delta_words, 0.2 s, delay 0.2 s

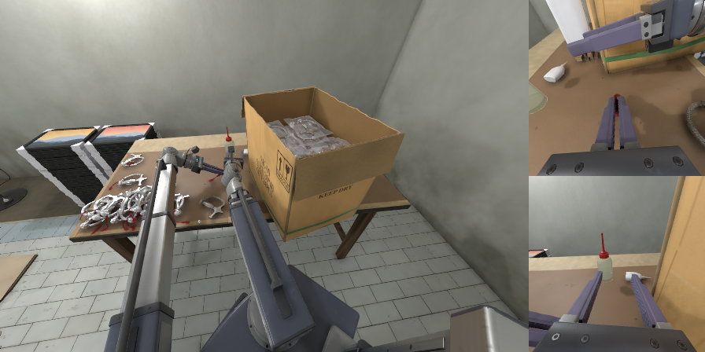R -142 515 728, -8 20 98, 99 11 6, 53. L -213 593 673, 84 53 14, 16 0 -99, 6. Camera 640, 0 68 74, 100 0 0

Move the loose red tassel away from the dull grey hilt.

R right 0 tipaway 0 L right 27 down 28 near 15 tipnear 1 cw 10 tipleft 8 close 1
